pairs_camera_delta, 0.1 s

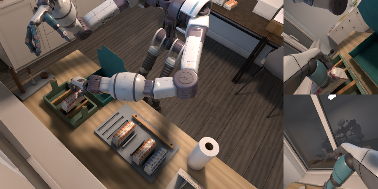R -363 -208 893, 50 85 15, -64 48 -60, 119, tips 21 -14 152, 30 130 154, 6 130 155. L -383 -7 1294, -37 58 72, 72 67 -17, 8, tips 22 -44 151, 33 -71 154, 9 -74 154. Camera 1230, 11 -58 -81

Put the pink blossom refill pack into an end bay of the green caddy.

R: position x=+0 y=+1 z=+0 thumb thumb_x=+0 thumb_y=+0 thumb_z=+0 | L: position x=+16 y=+1 z=-18 rotation rx=-0.2 ry=-1.5 rz=+1.0 grip=-8 thumb thumb_x=+2 thumb_y=-19 thumb_z=-6 index index_x=-2 index_y=+11 index_z=-3 middle middle_x=-1 middle_y=+10 middle_z=-5
